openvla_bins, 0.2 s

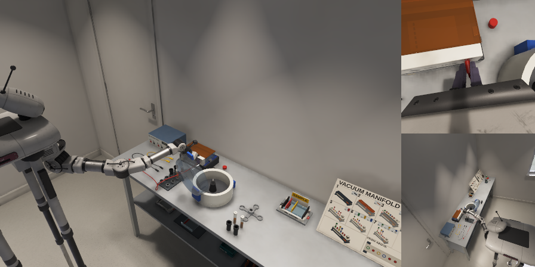R -22 189 1780, 48 53 70, 75 17 -64, 11. Base. Camera 1177, -1 -85 -52

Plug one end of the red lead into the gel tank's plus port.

126 130 126 128 128 128 0 128 128 128
